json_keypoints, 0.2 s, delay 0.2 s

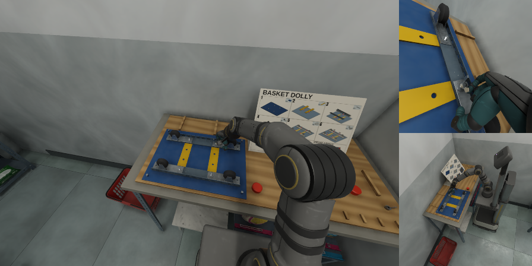R 513 161 923, -10 -6 -99, 85 51 -12, 20, tips 13 18 90, 13 63 92, 5 37 62. Base. Head 11 45. Camera 20 175 1495, 69 14 -71, 19 -98 0
{"arm": {"points": [525.2, 169.0, 1042.5, 496.1, 151.1, 925.7, 530.1, 171.7, 921.0], "thumb": [13.5, 17.6, 90.0], "index": [13.4, 63.3, 91.9], "middle": [5.5, 37.0, 62.4]}, "base": [0.0, 0.0, 0.000], "head": [0.194, 0.786]}

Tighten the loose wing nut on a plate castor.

{"arm": {"points": [519.3, 184.1, 1056.3, 490.6, 166.4, 939.5, 523.1, 186.2, 934.8], "thumb": [13.6, 17.0, 90.0], "index": [14.4, 58.6, 91.2], "middle": [5.5, 37.1, 62.6]}, "base": [-0.1, 0.0, 0.000]}
